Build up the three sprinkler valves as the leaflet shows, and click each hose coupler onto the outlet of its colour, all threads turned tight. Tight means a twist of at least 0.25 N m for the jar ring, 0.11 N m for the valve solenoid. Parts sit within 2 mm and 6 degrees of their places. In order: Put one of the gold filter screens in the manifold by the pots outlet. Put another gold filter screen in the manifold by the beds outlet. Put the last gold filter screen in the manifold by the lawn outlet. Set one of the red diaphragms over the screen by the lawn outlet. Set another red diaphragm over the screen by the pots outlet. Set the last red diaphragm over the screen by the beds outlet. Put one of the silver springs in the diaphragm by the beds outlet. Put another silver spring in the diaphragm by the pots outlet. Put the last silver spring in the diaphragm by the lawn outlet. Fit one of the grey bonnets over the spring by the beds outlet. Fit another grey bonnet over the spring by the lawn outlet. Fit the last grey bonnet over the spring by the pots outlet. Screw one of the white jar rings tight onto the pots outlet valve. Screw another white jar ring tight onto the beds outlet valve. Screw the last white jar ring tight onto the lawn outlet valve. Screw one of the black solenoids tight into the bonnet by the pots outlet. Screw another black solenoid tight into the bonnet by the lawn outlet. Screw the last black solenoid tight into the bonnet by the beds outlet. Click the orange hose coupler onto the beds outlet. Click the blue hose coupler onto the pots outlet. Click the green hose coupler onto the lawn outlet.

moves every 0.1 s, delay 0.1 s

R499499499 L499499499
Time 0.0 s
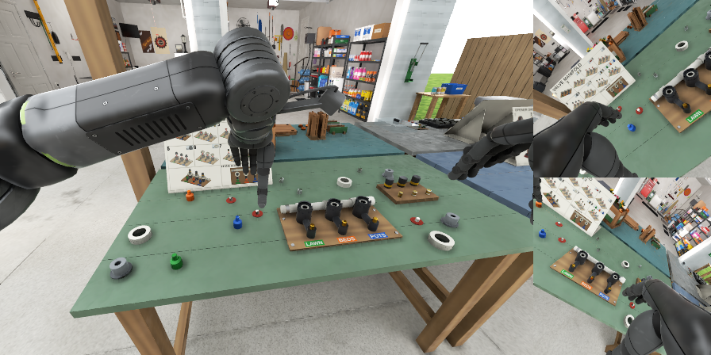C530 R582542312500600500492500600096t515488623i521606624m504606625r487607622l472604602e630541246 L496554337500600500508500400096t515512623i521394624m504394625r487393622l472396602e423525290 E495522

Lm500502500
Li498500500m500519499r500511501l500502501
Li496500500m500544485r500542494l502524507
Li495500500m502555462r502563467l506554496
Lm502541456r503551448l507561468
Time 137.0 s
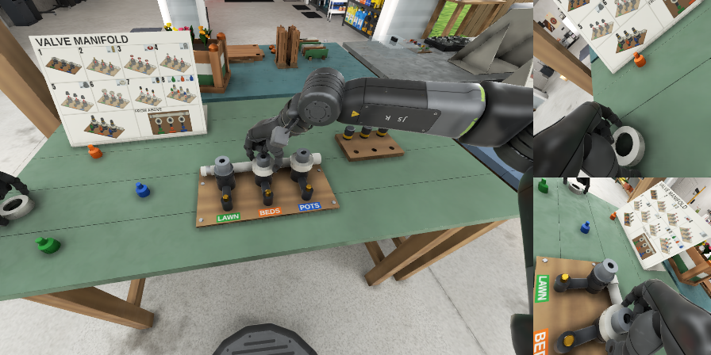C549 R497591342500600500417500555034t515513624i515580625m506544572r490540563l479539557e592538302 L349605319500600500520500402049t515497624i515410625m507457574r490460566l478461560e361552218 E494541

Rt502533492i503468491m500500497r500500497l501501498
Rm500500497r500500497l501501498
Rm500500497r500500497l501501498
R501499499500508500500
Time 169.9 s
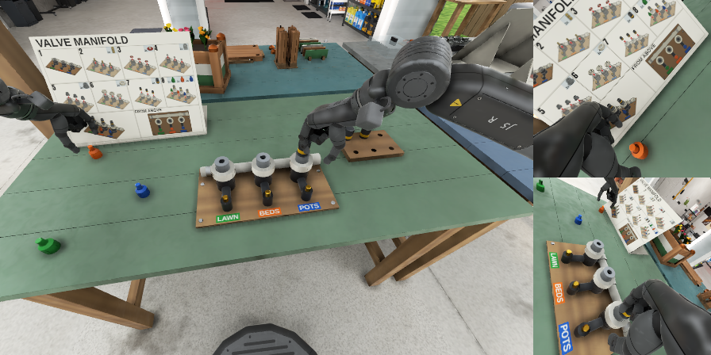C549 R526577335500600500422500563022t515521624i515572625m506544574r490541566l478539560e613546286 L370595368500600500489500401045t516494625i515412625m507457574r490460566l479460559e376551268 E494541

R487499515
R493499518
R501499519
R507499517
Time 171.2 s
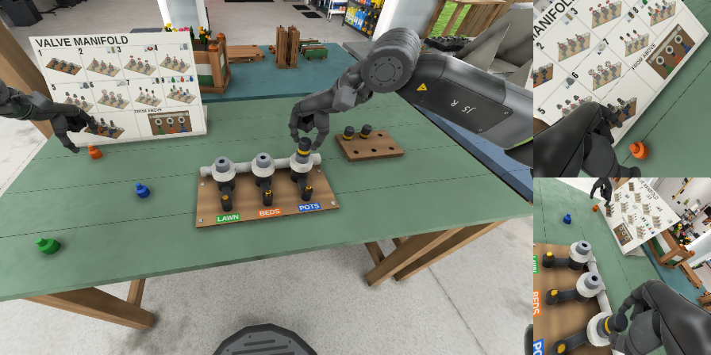C549 R522577346500600500422500563017t515524624i515568625m506544574r490541566l478539560e607547293 L370595368500600500489500401045t516494625i515412625m507457574r490460566l479460559e376551268 E494541

Rt500505500i500495500
Rt500505499i500496499
Rt501515496i502486496m500500498r500500498l501500498
Rt502525492i504477491m500500497r500500497
Rt503527490i505474489m500500497l501500497
Rt503528490i504473489m500500497r500500497l501500497
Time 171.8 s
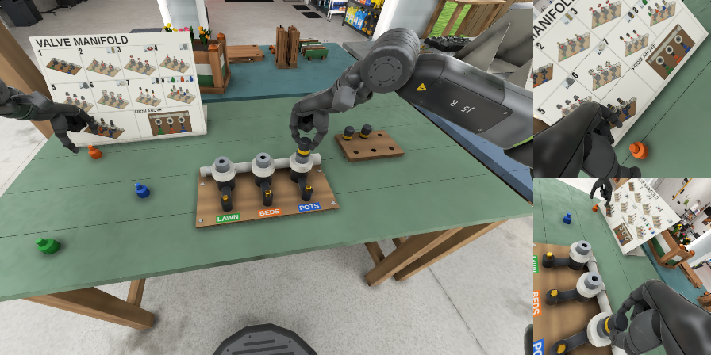C549 R522577346500600500422500563012t515528624i517564625m506544572r490541564l479539558e607547293 L370595368500600500489500401045t516494625i515412625m507457574r490460566l479460559e376551268 E494541

Rm500500497r500500497
R499498497t510527490m500500497l501500498
Rt512527490m500500497r500500497l500500498
R500498499500507500500t514527490m500500497l500500498
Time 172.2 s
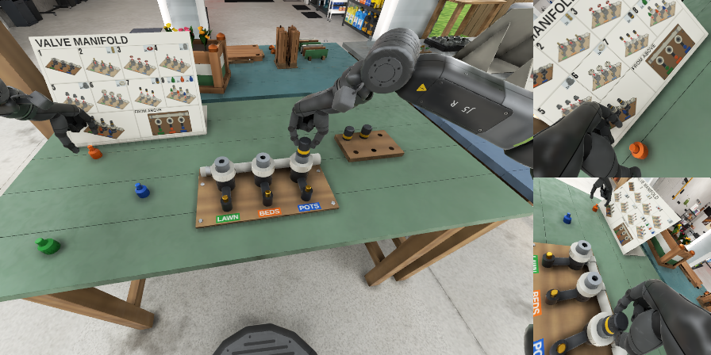C549 R522578346500600500422500563009t509529624i524562625m506544568r490540561l479539555e607547293 L370595368500600500489500401045t516494625i515412625m507457574r490460566l479460559e376551267 E494541

R500498499500519500500
R500498499500528500500t515527490i497474488m500500497r500501497l500501498
R500498498500532500500e493487504
R500498498500533500500
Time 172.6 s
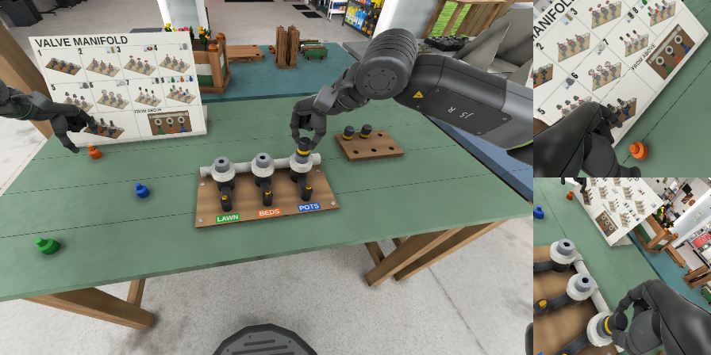C549 R522578346500600499442500582011t513528624i517564625m506544565r490541558l479540552e606545293 L370595368500600500489500401045t516494625i515412625m507457574r490460566l479460559e376551267 E494541

R501498499501533500500i504475490m500501498r500501499l500501499
R501498499501529500500
R502499499500495500500t514529489i504476491r499501499l500501499
hold
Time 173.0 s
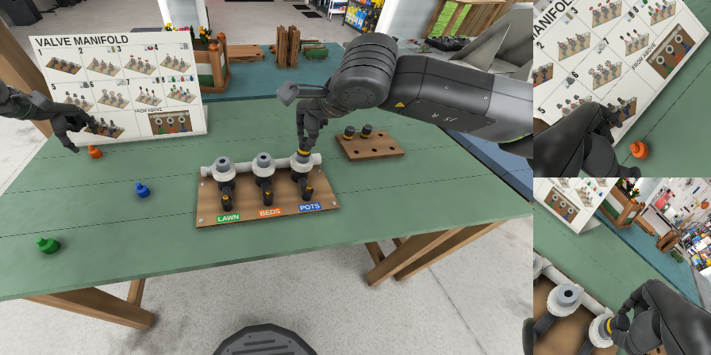C549 R522578346500600500470500595011t514528624i515564625m506545562r490542556l478541551e604541295 L370595368500600500489500401045t516494625i515412625m507457574r490460566l479460559e376551267 E494541

hold
Rt507527490r500501500l500501500
hold
Rt505520493i503481493
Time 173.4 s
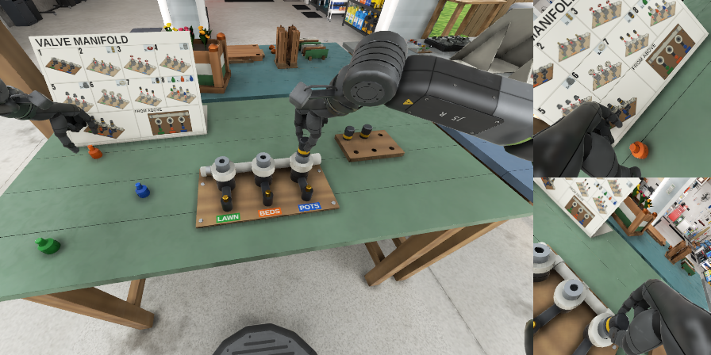C549 R521577346499600500462500593011t517529624i515564625m506545562r490542556l478542551e604542294 L370595368500600500489500401045t516494625i515412625m507457574r490460566l479460559e376551267 E494541

Rt502507498i501493498l500499500
Rt500499500i500501500r500499500
Ri500501500
Rt501499500i500502500
Rt501498500i500502500
R501499499t500494500i500505500m500500502r500500501l501500501
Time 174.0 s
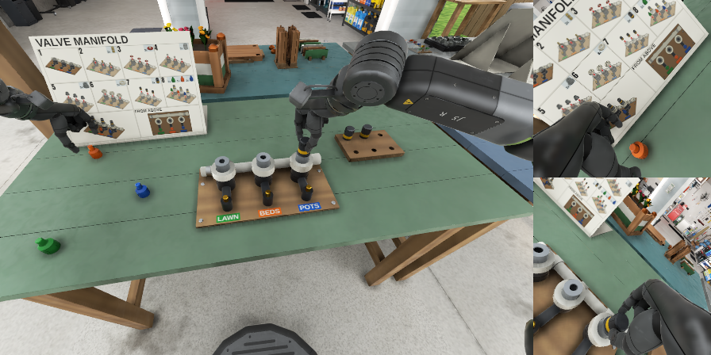C549 R522577346499600500463500593014t517527624i515567626m506545562r490542556l477541551e604542294 L370595368500600500489500401045t516494625i515412625m507457574r490460566l479460559e376551268 E494541

Rt499491500i500509500m500499506r500498503l501498503
Rt498493500i500507500m500498507r500499506l501499505
Rm500499507r500499504l501499503
Rm500500506r500500503l500500502
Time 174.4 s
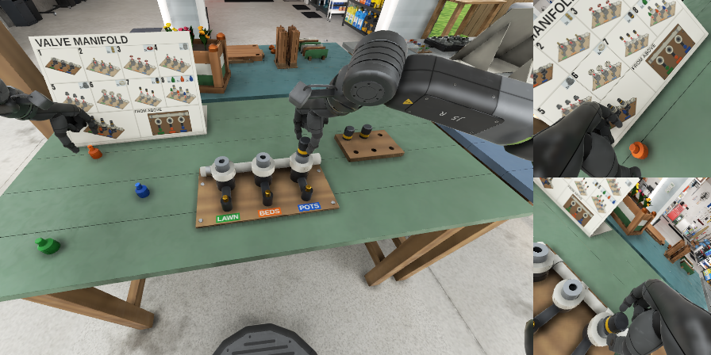C549 R522577346500600500463500593026t517519624i515575626m506544568r490540559l478539554e604542294 L370595368500600500489500401045t516494625i515412625m507457574r490460566l479460559e376551268 E494541

Rt499500500r500500502l500500502
Ri500499500r500500502
Rm500500501r500500502
R501498499r500500502l501500502
R501491499r500500502
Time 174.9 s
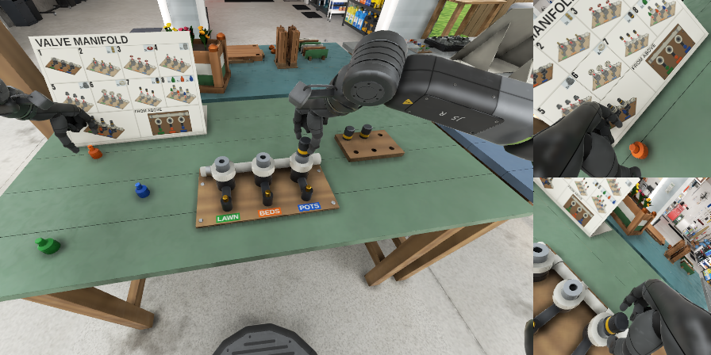C549 R522577346500600500463500593027t515518624i515575626m506543574r490540563l478540557e604542294 L370595368500600500489500401045t516494625i515412625m507457574r490460566l479460559e376551268 E494541

R503485501r500500502
R512488510500502500500l500500501
R524496521500504500500
R534505529500506500500
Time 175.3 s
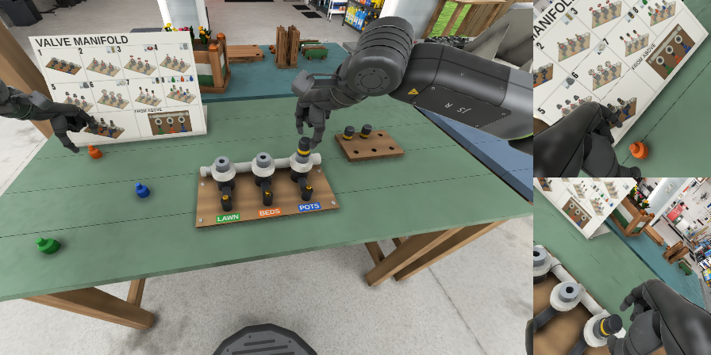C549 R523574347500600500464500593026t515518624i515575626m506543574r490540566l479539559e604541294 L370595368500600500489500401045t516494625i515412625m507457574r490460566l479460559e376551268 E494541

R538511533500507500500
R538514534501507500500
R538514534501507500500
R537513533501507500500
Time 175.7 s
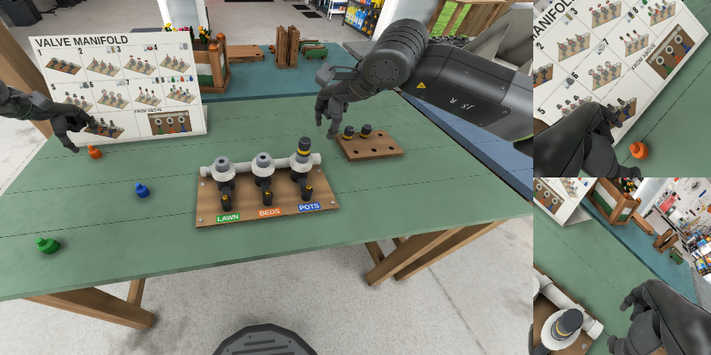C549 R537577361500600499472501596026t515518624i515575626m506543574r490540566l478539559e608544292 L370595368500600500489500401045t516494625i515412625m507457574r490460566l479460559e376551267 E494541

R537513533500508500500
R538513533500508500500
R537513533501507499500
R533512530501506499500
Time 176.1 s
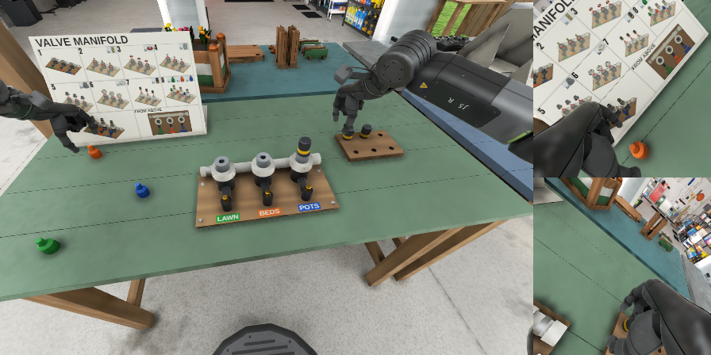C549 R553583375499600499483501599026t515518624i515575626m506543574r490540566l478539559e608547292 L370595368500600500489500401045t516494625i515412625m507457574r490460566l479460559e376551267 E494541

R529512526501505500500
R521511519501504500500e495502504
R513510511
R506506504
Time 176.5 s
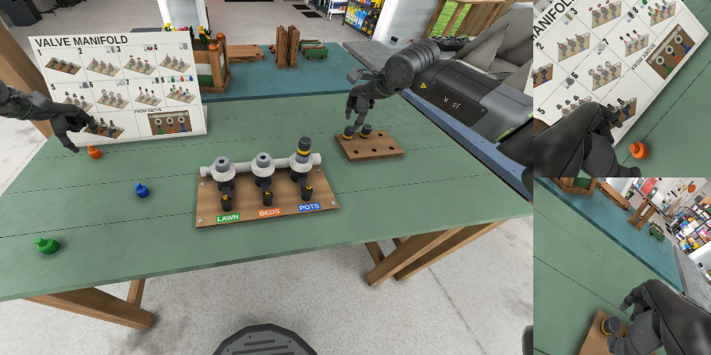C549 R565589386500600500490500599026t515518624i515575626m506543574r490540566l478539559e606549293 L370595368500600500489500401045t516494625i515412625m507457574r490460566l479460559e376551267 E494541

hold
hold
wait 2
R499498499
hold
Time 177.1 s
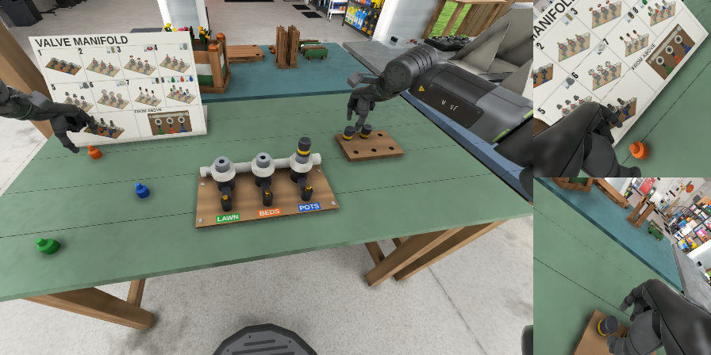C549 R566591387500600500490500600026t515518624i515575626m506543574r490540566l478539559e606549293 L370595368500600500489500401045t516494625i515412625m507457574r490460566l479460559e376551267 E494541

hold
hold
R500503499
R500508499
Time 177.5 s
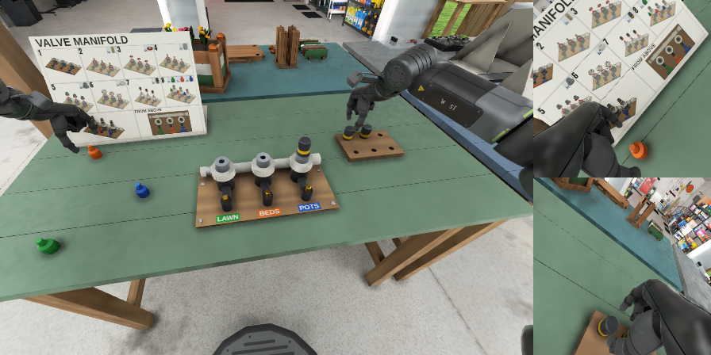C549 R566591387500600500491500600026t515518624i515575626m506543574r490540566l478539559e606549294 L370595368500600500489500401045t516494625i515412625m507457574r490460566l479460559e376551267 E494541

R500512499
R501512499
R501510498
R501508498
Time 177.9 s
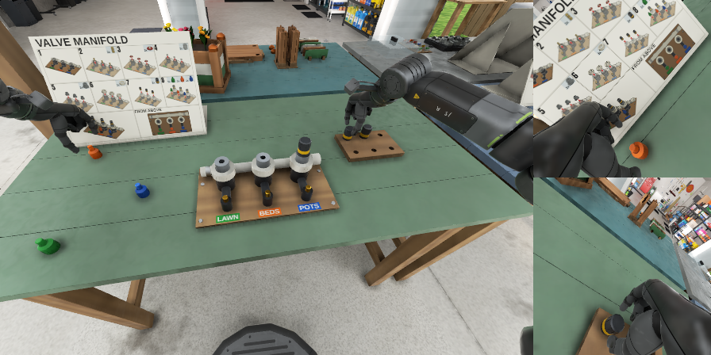C549 R566596387500600500491500600026t515518624i515575626m506543574r490540566l478539559e606551293 L370595368500600500489500401045t516494625i515412625m507457574r490460566l479460559e376551267 E494541

R500505499
hold
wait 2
Rt500505500i500494500
hold
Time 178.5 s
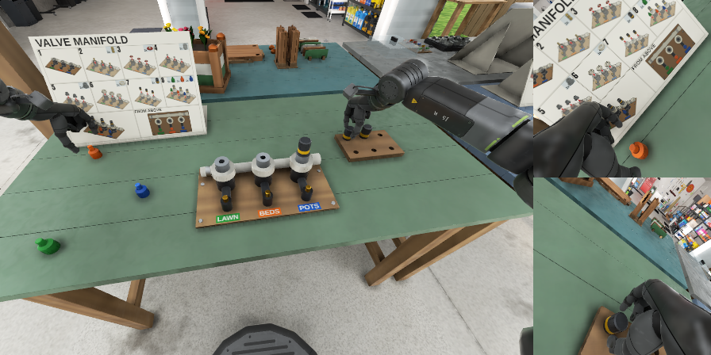C549 R566598387500600500491500600026t515518624i515575626m506543574r490540566l478539559e606552293 L370595368500600500489500401045t516494625i515412625m507457574r490460566l479460559e376551267 E494541

Rt500505500i500494500
Rt500504500i500494500
Rt500504500i500494500
Rt500504500i500494500
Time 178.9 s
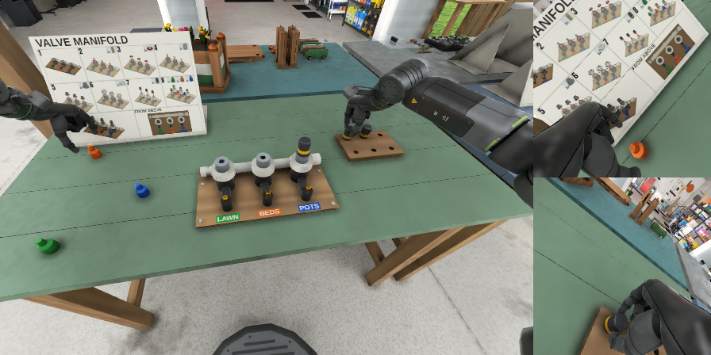C549 R566598387500600500490500600017t515524624i515568626m506543574r490540566l478539559e606552293 L370595368500600500489500401045t516494625i515412625m507457574r490460566l479460559e376551267 E494541

Rt500505500
Rt500504499i501495498
Rt500509498i501490497m500500498r500500498l501500498
Rt501514496i502485495m500500497r500500497
